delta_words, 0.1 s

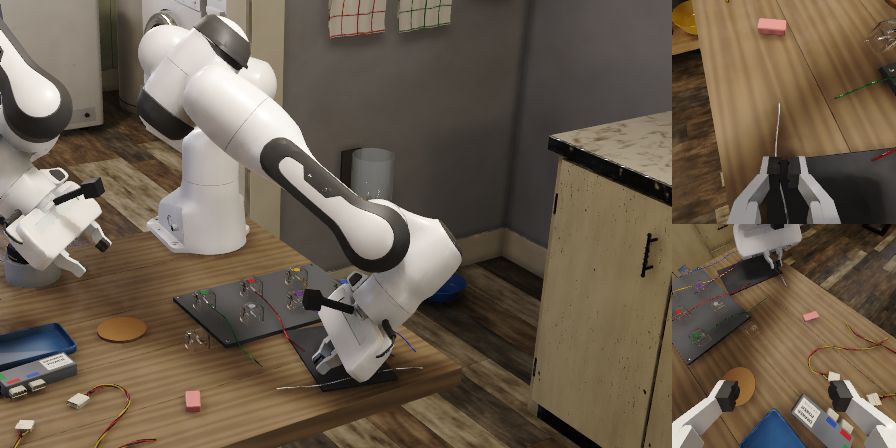R -352 751 1580, 75 64 -15, -19 -1 -98, 80. L 15 899 1533, -68 71 -17, -25 -1 97, 6. Camera 1823, 2 40 92, 100 -4 0

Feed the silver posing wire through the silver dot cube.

R right 0 L left 1 down 8 near 9 tipnear 1 ccw 3 open 2
